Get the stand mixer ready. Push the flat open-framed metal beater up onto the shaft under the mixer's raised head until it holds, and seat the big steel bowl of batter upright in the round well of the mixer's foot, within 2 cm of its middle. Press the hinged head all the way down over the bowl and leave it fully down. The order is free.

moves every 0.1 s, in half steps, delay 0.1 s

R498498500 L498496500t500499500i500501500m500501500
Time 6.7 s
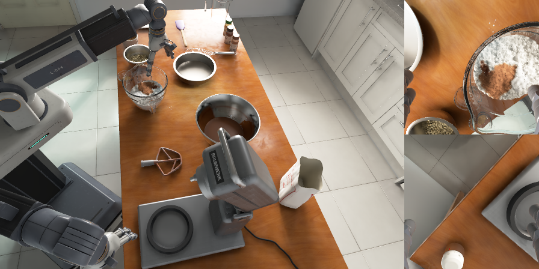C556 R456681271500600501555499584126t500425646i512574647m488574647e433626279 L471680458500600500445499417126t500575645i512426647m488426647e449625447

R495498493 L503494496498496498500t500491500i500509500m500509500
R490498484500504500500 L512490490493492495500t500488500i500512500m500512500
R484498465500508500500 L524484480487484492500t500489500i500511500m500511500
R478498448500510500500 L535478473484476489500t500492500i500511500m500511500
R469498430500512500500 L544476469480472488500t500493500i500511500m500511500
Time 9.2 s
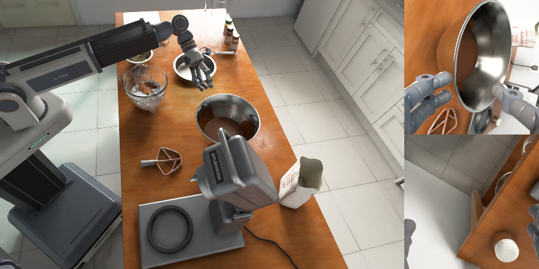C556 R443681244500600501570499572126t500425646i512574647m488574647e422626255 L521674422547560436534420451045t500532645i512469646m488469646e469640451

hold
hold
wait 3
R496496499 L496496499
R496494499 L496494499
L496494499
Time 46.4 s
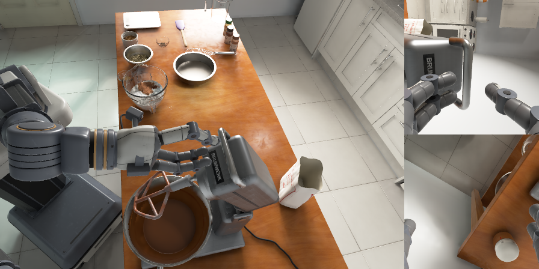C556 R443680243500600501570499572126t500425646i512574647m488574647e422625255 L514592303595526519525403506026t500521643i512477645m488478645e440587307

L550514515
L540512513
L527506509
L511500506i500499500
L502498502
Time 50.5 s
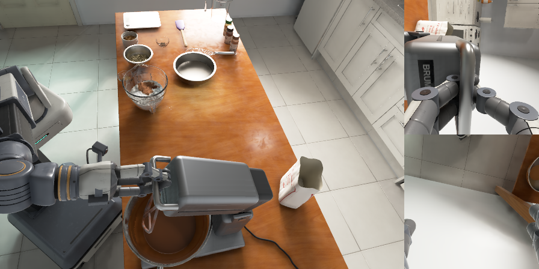C556 R397680217501600501589499545126t500425646i512574647m488574647e381626235 L487616298595526519525403505000t500501643i512500645m488499645e416610306

R483496493500504500500 L449556491
L451558492
L455558492
L461554493t500481488i500518490m500516491
L466548494t500487492i500513493m500511494
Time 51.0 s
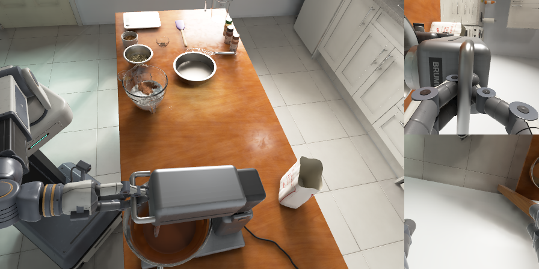C556 R395680216500600501590499543126t500425646i512574647m488574647e379626234 L476634295595525519525403505000t500501643i512500645m488499645e406623305

L472540495t500493496i500508496m500506497
L476532496t500499499i500504498m500502499
L480528497t500504501i500501500m500499501
L484522497t500504501i500501500
L486518498
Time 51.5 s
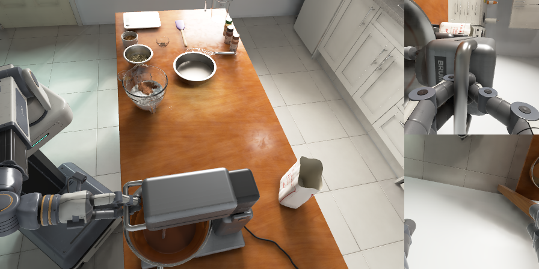C556 R395680216500600501590499543126t500425646i512574647m488574647e379626234 L472643294595525519525403505000t500505644i512493648m488493647e402632305

L488516498i500505498
L488516498t500491495i500514493m500512494
L490516500t500480489i500521489m500519490
R498498502 L494514501500500502500t500478486i500521488m500519489
L494510501
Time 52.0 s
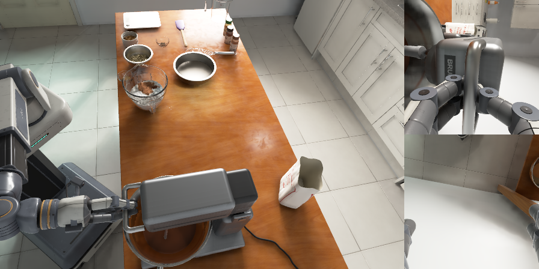C556 R395680216500600501590499543126t500425646i512574647m488574647e379626234 L470647294595525519525403506000t500504643i512501645m488500644e401635304

Lt500477485i500518489m500517490
Lt500476485i500518489m500517490
hold
L494504501t500481489i500514492m500512493
L494502501t500493497i500505498m500504498
L492498501t500501500i500499500m500499500
L492494501t500502500i500498500m500498500
L494490501t500502499i500497499m500497499
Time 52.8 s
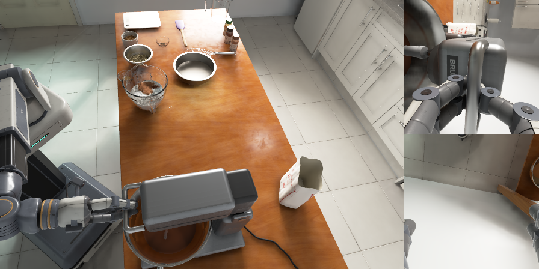C556 R395680216500600501590499543126t500425646i512574647m488574647e379626234 L469647294595526519526404506000t500507644i512500646m488499645e401635304

Lt500503499i500496499m500496499
Lt500514501i500484500m500485501
L496496501t500513502i500480501m500480502
Li500482501
Li500492501m500492501
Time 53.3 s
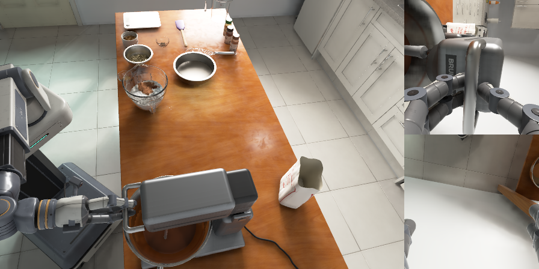C556 R395680216501600501590499543126t500425646i512574647m488574647e379626234 L469646294595526519525403506023t500520645i512480646m488480646e400635304

Lm500499500
Li500501500
Li500501500
hold
L501498504
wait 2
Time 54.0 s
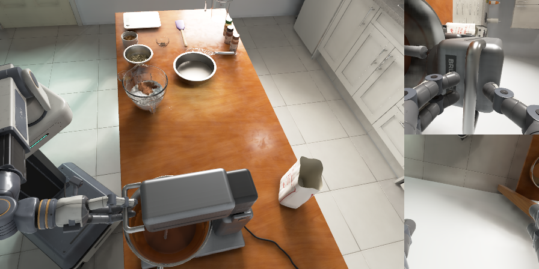C556 R395680216501600501590499543126t500425646i512574647m488574647e379626234 L469646294595526519525403506025t500522645i512479646m488479647e400635305

hold
L488494500t500505500i500496500m500496500
L476492498t500514500i500487500m500487500
L461486493t500517500i500484500m500484500
L448478493
L444458497t500506500
